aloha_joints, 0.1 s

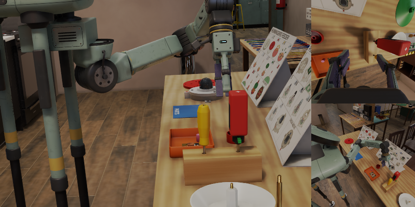R joints -36 98 62 112 68 90 99, 614 -229 1004, 1 -37 -93, -2 -93 37, 75. Torso joints 602. Base. Camera 491 -1420 1291, -5 96 -26, 100 4 -6
[-0.634, 1.717, 1.090, 1.955, 1.189, 1.570, 1.727, 0.63, 0.602, 0.000, 0.000, 0.000]

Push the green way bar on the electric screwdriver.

done
